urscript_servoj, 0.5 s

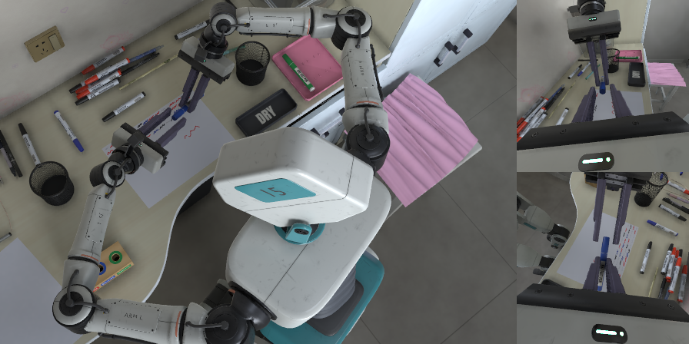R joints 82 54 -83 93 -65 71 -58, 487 -161 870, -2 57 -82, 100 4 0, 14. L joints 77 31 -90 92 -51 31 -58, 484 -104 887, 3 -91 -42, -100 -4 0, 34. Torso joints 274. Base. Camera 15 337 2335, 14 -30 -94, -80 -60 7
servoj([1.4383, 0.9465, -1.4402, 1.6285, -1.1402, 1.2443, -1.0153]) # right
rq_move(226) # right
servoj([1.3403, 0.5401, -1.5770, 1.6113, -0.8922, 0.5352, -1.0068]) # left
rq_move(187) # left
set_torso([0.274])
set_base([0.000, 0.000, 0.0000])

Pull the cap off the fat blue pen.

rq_move(255) # right
servoj([1.3291, 0.4872, -1.5875, 1.5742, -0.9072, 0.5135, -1.0009]) # left
rq_move(254) # left
set_base([0.000, 0.000, 0.0001])
